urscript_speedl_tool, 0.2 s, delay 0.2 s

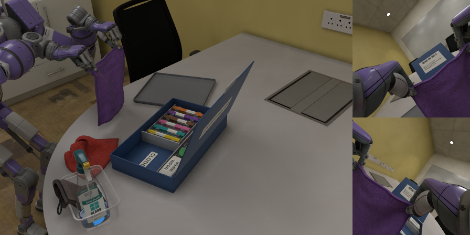R -324 570 1165, 57 82 -8, 81 -57 -12, 0, tips 16 38 125, 17 54 126, 6 45 63, -10 43 56. L -261 569 1358, 51 82 -27, -72 57 38, 0, tips 15 -38 126, 16 -53 126, 6 -45 63, -10 -43 56. Base. Camera 847, -2 56 83, 100 4 0

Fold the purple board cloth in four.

speedl(in_tool([0.000, 0.000, 0.000, 0.00, 0.00, 0.00]), a=5) # right
rq_move(255) # right
set_thumb([0.000, 0.000, 0.000]) # right
set_index([0.000, 0.000, 0.000]) # right
set_middle([0.000, 0.000, 0.000]) # right
set_ring([0.000, 0.000, 0.000]) # right
speedl(in_tool([0.000, 0.000, 0.000, 0.00, 0.00, 0.00]), a=5) # left
rq_move(254) # left
set_thumb([0.000, 0.000, 0.000]) # left
set_index([0.000, 0.000, 0.000]) # left
set_middle([0.000, 0.000, 0.000]) # left
set_ring([0.000, 0.000, 0.000]) # left
set_base([0.000, 0.000, 0.00])
